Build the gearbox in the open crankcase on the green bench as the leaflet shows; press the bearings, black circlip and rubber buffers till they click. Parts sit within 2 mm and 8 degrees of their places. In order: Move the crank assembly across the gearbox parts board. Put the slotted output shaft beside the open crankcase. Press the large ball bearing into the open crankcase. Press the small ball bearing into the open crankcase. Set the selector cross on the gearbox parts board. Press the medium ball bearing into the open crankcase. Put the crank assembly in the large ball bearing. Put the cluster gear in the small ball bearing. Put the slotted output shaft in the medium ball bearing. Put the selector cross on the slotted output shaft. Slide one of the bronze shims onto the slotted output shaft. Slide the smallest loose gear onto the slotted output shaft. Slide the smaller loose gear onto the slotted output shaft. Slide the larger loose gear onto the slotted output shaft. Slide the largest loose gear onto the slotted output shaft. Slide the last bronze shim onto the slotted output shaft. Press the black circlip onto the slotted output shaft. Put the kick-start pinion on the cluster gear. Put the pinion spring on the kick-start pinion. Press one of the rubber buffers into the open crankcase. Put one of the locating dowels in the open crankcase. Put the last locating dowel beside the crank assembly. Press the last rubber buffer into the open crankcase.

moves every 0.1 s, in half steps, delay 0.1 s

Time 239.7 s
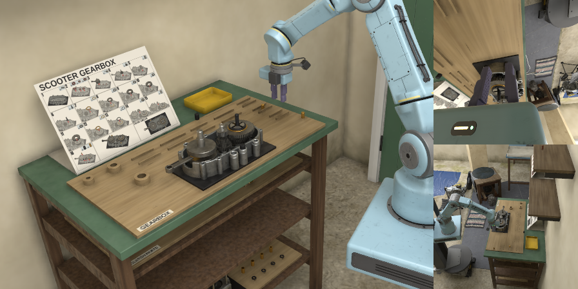C530 R540676621501600499568498427025e591583573

R561538575
R558550573
R554560568
R545560556
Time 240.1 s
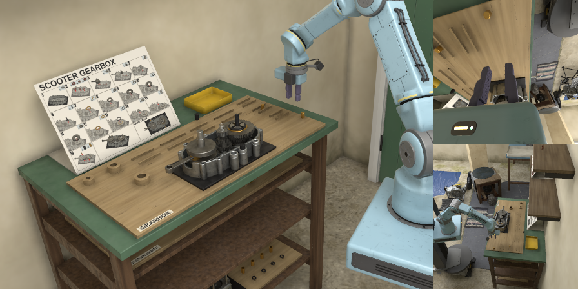C530 R552684636500600500568499427025e596589583

R536554545
R527542534
R518530523
R509516511
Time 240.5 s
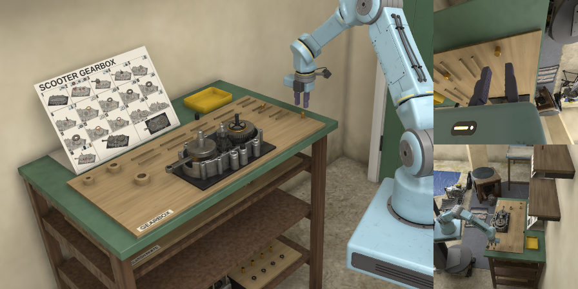C530 R561696647500600499568499427025e599597592

hold
hold
hold
R500516502500502500500
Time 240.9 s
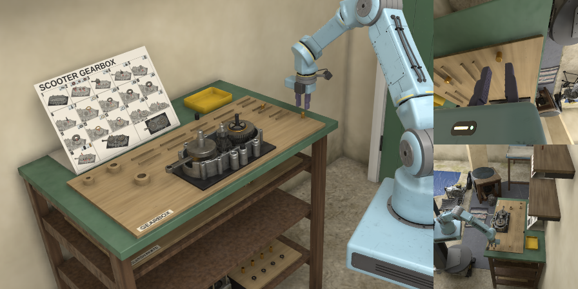C530 R562698647500600500568499427025e599599593

R498534504
R497534506
R495524506
R496512504
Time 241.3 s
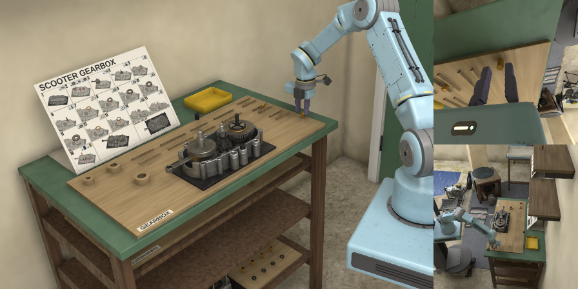C530 R561703648500600499567499426025e598602595

hold
R498500500
R498500500500500500482
hold
hold
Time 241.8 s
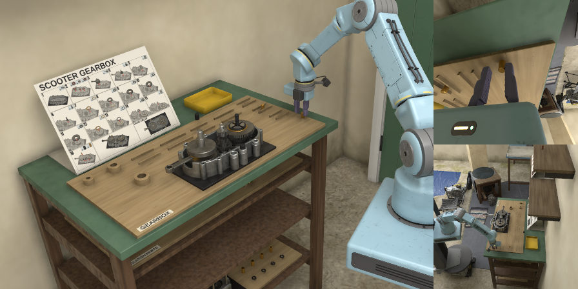C530 R561705649501600500567499426024e598603596

hold
hold
hold
R500496498500500500496
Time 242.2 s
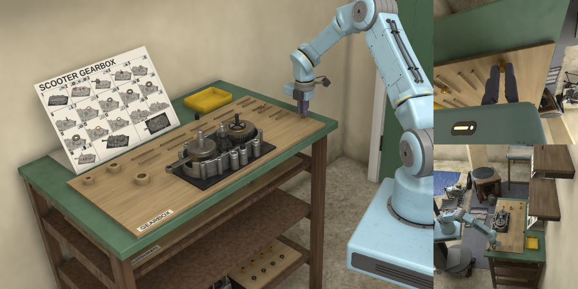C530 R561705649501600500567499426010e598603596

R498482496500498500500
R493464491500496500500
R480446474500490500500
R468436457500482500500
